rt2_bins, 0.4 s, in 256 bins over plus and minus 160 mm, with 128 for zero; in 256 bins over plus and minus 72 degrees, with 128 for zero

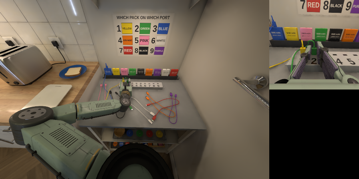R 804 63 57, 100 -2 -9, -2 -100 2, 16. Base. Head 1 45. Camera 238 1 527, 71 1 -70, 1 -100 0

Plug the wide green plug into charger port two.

0 128 128 128 128 127 128 190 128 128 128 128 128
